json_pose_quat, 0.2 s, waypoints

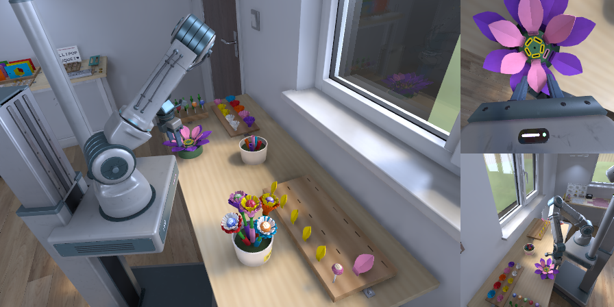R 134 391 64, 7 7 -100, 75 -67 1, 39. Base. Camera 410 -601 704, -4 81 -59, 100 -1 -9
{"arm": {"position": [0.134, 0.391, 0.064], "rotation": [0.017, -0.911, -0.409, -0.046], "gripper": 0.039}, "base": [0.000, 0.000, 0.000]}

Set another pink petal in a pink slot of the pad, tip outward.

{"arm": {"position": [0.138, 0.395, 0.064], "rotation": [-0.004, -0.912, -0.410, 0.004]}}
